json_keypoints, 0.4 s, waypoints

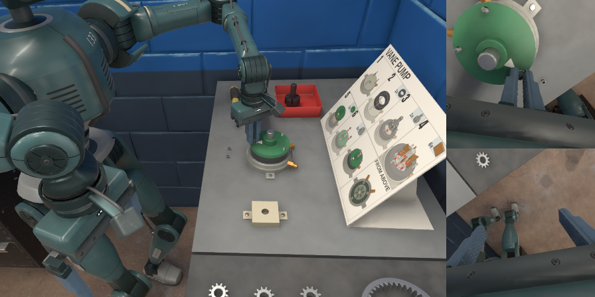R 385 -287 245, 0 0 -100, 0 -100 0, 110. L 439 211 80, 0 -1 -100, -66 -75 0, 9. Base. Camera 639 -440 636, -31 69 -66, 93 37 -6
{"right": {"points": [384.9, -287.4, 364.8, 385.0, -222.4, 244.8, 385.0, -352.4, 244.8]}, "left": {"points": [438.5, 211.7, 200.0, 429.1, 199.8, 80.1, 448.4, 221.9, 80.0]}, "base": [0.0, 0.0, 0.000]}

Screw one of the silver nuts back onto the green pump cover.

{"right": {"points": [385.1, -287.3, 364.7, 385.2, -222.3, 244.7, 385.1, -352.3, 244.7]}, "left": {"points": [438.3, 212.1, 199.0, 424.0, 194.4, 79.1, 453.0, 227.9, 78.9]}, "base": [-0.3, 0.2, 0.000]}
